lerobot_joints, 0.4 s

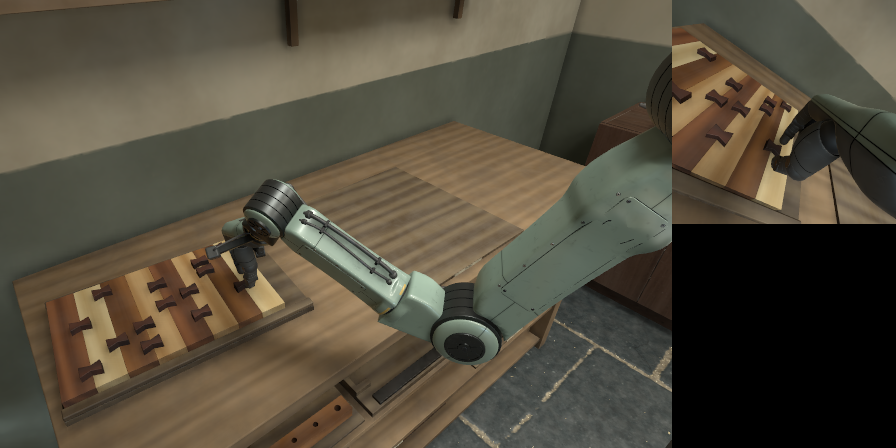R joints -25 22 101 -27 -90 35, 666 190 86, 7 -2 -100, 95 -30 7, 12, tips 19 34 149, 20 78 150, 8 53 90, -13 48 80. Torso joints 600. Base. Camera 89 557 649, 56 -61 -56, -74 -67 0
{"j1.pos": -25.5, "j2.pos": 22.1, "j3.pos": 100.9, "j4.pos": -26.5, "j5.pos": -90.5, "j6.pos": 35.1, "grip.pos": 10, "thumb_x.pos": 19.2, "thumb_y.pos": 34.2, "thumb_z.pos": 148.6, "index_x.pos": 20.4, "index_y.pos": 78.1, "index_z.pos": 150.2, "middle_x.pos": 8.0, "middle_y.pos": 52.5, "middle_z.pos": 89.6, "ring_x.pos": -13.2, "ring_y.pos": 48.4, "ring_z.pos": 79.7, "t1.pos": 600.4, "forward.pos": 0.0, "left.pos": 0.0, "turn_left.pos": 0.0}

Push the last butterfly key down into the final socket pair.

{"j1.pos": -26.6, "j2.pos": 31.5, "j3.pos": 99.1, "j4.pos": -26.6, "j5.pos": -98.9, "j6.pos": 32.5, "grip.pos": 23, "thumb_x.pos": 19.1, "thumb_y.pos": 22.8, "thumb_z.pos": 148.6, "index_x.pos": 19.3, "index_y.pos": 89.1, "index_z.pos": 150.2, "middle_x.pos": 7.9, "middle_y.pos": 52.4, "middle_z.pos": 89.6, "ring_x.pos": -13.2, "ring_y.pos": 48.4, "ring_z.pos": 79.9, "t1.pos": 600.4, "forward.pos": -0.1, "left.pos": 0.0, "turn_left.pos": 0.0}
